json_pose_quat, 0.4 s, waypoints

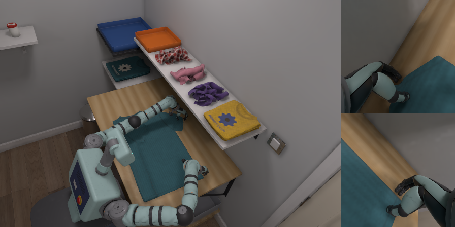R 694 -176 15, -1 0 -100, 100 -6 -1, 37, tips 12 14 104, 18 63 105, 3 64 105. L 830 279 16, 0 0 -100, -93 37 0, 37, tips 13 -14 105, 18 -64 105, 3 -64 105. Base. Camera 88 -704 1330, 38 58 -72, 87 -48 7
{"right": {"position": [0.694, -0.176, 0.015], "rotation": [0.003, -0.729, -0.684, 0.001], "gripper": 0.037, "thumb": [0.012, 0.014, 0.104], "index": [0.018, 0.063, 0.105], "middle": [0.003, 0.064, 0.105]}, "left": {"position": [0.830, 0.279, 0.016], "rotation": [0.002, 0.561, -0.828, 0.000], "gripper": 0.037, "thumb": [0.013, -0.014, 0.105], "index": [0.018, -0.064, 0.105], "middle": [0.003, -0.064, 0.105]}, "base": [0.000, 0.000, 0.000]}

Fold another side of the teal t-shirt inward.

{"right": {"position": [0.694, -0.175, 0.014], "thumb": [0.013, 0.015, 0.104], "index": [0.018, 0.064, 0.105]}, "left": {"position": [0.830, 0.279, 0.014], "thumb": [0.013, -0.015, 0.105]}}
